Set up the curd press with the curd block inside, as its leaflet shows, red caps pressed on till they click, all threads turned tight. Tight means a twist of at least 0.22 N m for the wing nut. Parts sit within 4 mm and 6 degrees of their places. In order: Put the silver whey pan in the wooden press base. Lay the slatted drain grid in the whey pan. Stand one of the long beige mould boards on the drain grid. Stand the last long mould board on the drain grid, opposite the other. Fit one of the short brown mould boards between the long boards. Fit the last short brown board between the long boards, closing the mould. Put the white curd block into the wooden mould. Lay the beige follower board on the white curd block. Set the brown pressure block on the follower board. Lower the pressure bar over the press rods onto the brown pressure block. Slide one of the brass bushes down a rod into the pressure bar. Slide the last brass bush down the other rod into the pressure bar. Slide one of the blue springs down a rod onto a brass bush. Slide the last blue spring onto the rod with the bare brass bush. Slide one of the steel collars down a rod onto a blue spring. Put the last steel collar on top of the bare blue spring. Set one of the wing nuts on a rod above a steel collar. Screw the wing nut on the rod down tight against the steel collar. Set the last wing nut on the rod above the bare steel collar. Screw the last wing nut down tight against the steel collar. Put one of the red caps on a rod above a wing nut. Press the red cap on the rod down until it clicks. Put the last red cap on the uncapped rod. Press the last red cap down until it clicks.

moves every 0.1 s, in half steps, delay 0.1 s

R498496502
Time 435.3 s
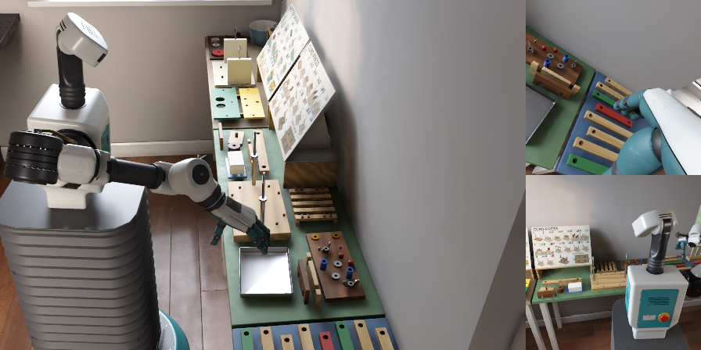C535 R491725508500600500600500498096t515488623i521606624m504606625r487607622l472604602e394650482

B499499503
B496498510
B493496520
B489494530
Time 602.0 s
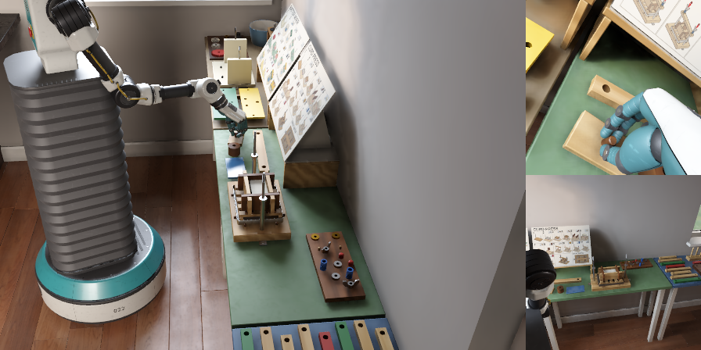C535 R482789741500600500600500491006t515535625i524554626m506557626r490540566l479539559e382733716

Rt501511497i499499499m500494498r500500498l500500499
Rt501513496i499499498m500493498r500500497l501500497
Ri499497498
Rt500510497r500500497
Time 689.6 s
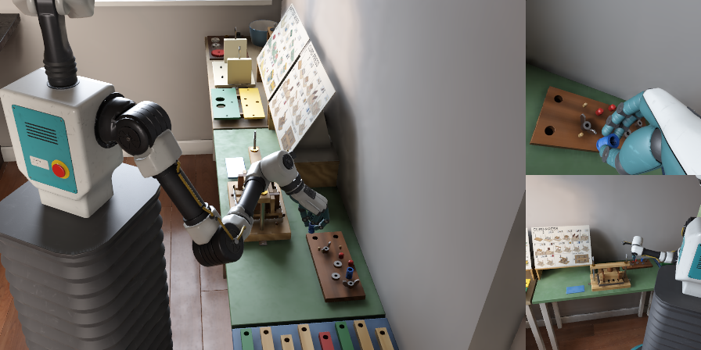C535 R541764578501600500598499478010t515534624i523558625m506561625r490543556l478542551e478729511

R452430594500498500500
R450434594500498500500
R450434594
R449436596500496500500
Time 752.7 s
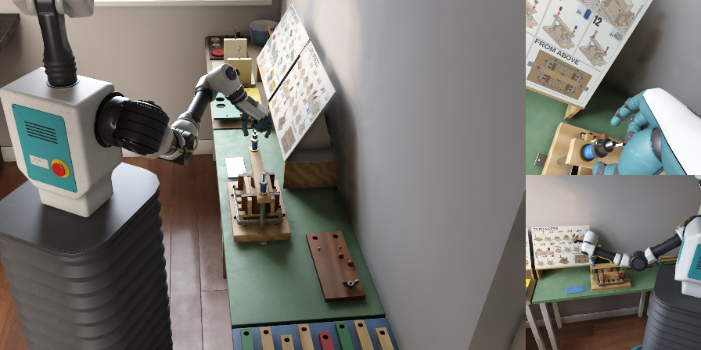C535 R501738656501600498599499485035t516512624i515579625m507543569r490541561l479540556e443710590

R504492498t500502500r500500502l500500502
R504492500m500500502r500500502l500500502
R503494508500496500500t500501500r500500502
R505494518502492500500
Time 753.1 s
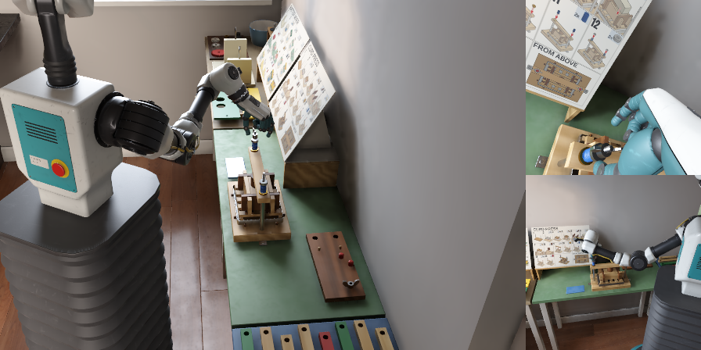C535 R503738657500600500599500485033t515514624i515580625m507543574r490541565l478539559e444710590

R512496525500488500500
R522496527500486500500
R533496518500484500500
R542496505502482500500
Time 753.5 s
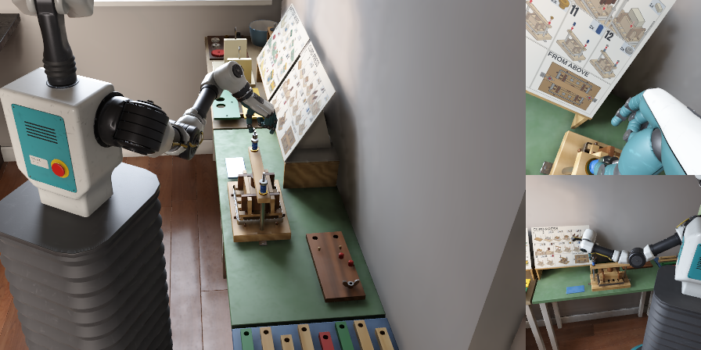C535 R506737662500600499600500494034t514512624i515580625m507543574r490541566l479539559e447707592

R541496487502480500500t501503500
R532496474500480500500t501504500
R513498461500480498500
R495496458500480498500t499505500
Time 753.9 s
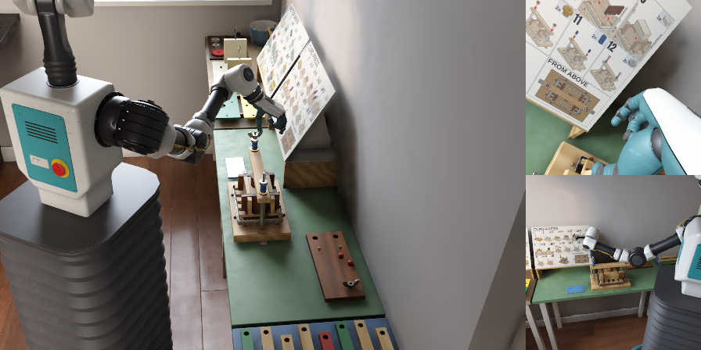C535 R514737659500600500600500507034t517512624i515580625m507543574r490541566l479539559e452709590

R475498464500480500500
R460498475500480500500t496502500
R449498494500480500500t496499500
R449498514500480500500t496496500
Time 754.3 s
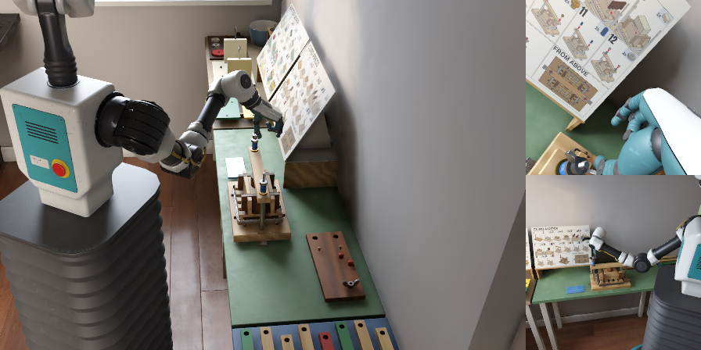C535 R509737653500600500598500521027t516520624i515580625m507543574r490541566l479539559e448717583

R458498533500480500500t498495500
R471498546500480500500t500494500
R492496551500480500500t502494500
R509496549500482500500
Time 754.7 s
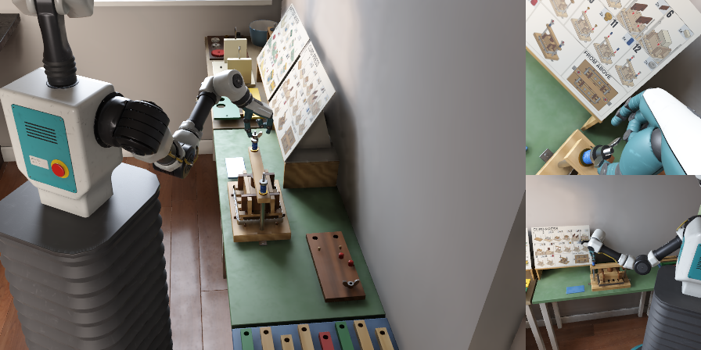C535 R502738661500600500593500536033t510513624i515580625m507543574r490541566l479539559e444715585

R527496538500482500500t505498500
R538496523502482500500t505501500
R542496501502480500500t504504501
R539496483502480500500t503506501
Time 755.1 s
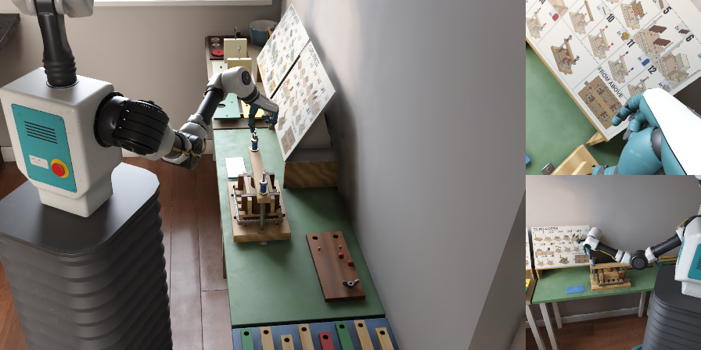C535 R508738667500600499589501546038t516509624i515580625m507543574r490541566l479539559e449712588

R524496466502480498500t501507500
R507496457500480498500t499506500
R485498455500480500500t496505500
R469498462500480500500t495502500
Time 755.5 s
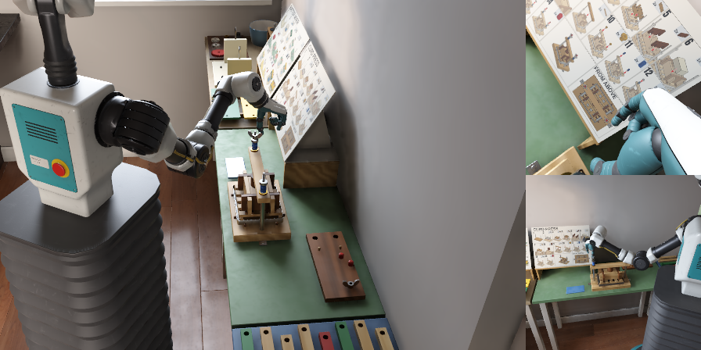C535 R512738661500600500582500558030t520516625i515580625m507543574r490541566l479539559e453716583

R452500477500480500500t494499500
R446498496500480500500t496496500
R447498518500480500500t498494500
R458498535498480500500t500494500
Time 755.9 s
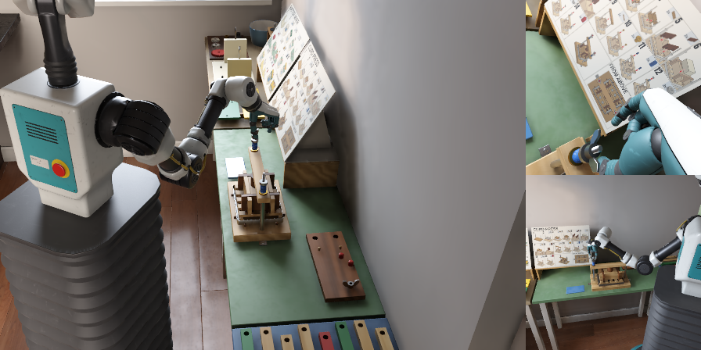C535 R504738657500600500573500568027t512519624i515580625m507543574r490541566l479539559e448721579

R475498548500480500500t502494500
R492496551500480500500t504496500
R513496543500482500500t505499500
R528496534500482500500t505502500
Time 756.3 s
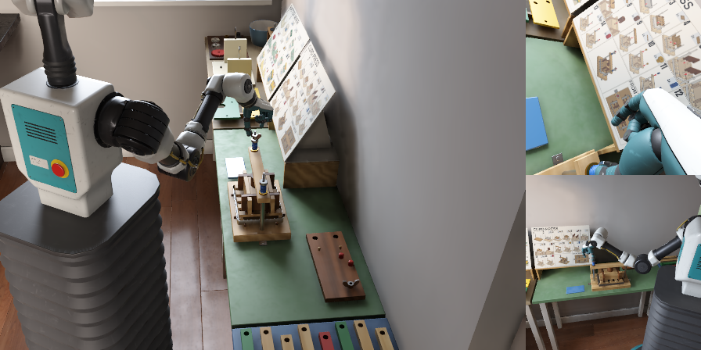C535 R500738666500600499562500578037t512510624i515580625m507543574r490541566l479539559e447718583

R539496515502482500500t504505500
R540496495502480500500t502506500
R532496474502480500500t500507500
R519496461502480500500t498506500
